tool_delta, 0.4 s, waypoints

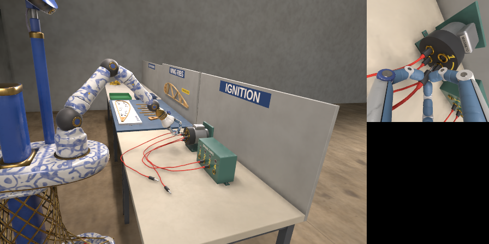R -2 499 1346, 64 74 23, 65 -34 -68, 12, tips 0 -17 132, 9 5 131, -13 7 132. Base. Camera 625, 2 30 95, 100 -7 0

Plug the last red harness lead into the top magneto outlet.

R500500500500500499488t500507495i501500501m507492493 B500500500
